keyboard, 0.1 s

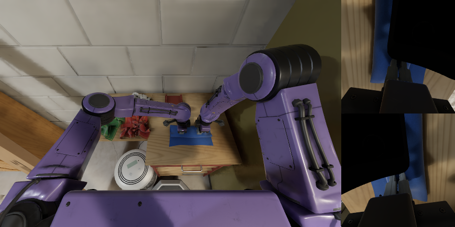R 179 646 324, -5 100 -1, -1 1 100, 8. L 68 645 325, 5 100 1, 0 1 -100, 8. Base. Head 0 54. Camera 1533, 0 81 58, 100 0 0

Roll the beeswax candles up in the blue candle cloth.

R> w4 L> w3
